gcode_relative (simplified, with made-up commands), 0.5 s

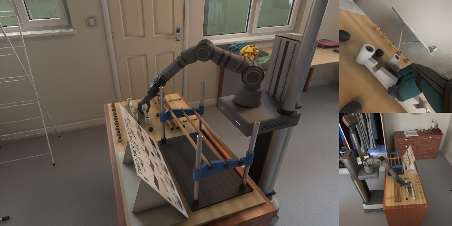R 567 -264 35, 0 0 -100, 100 -1 0, 8, tips 14 31 103, 19 51 104, 4 51 103. Base. Camera 754 856 704, -25 -82 -51, -95 30 -2

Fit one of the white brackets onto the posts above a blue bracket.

G91 G1 X-0.7 Y1.0 Z61.2 A0.0 B0.0 C0.0 S0.0
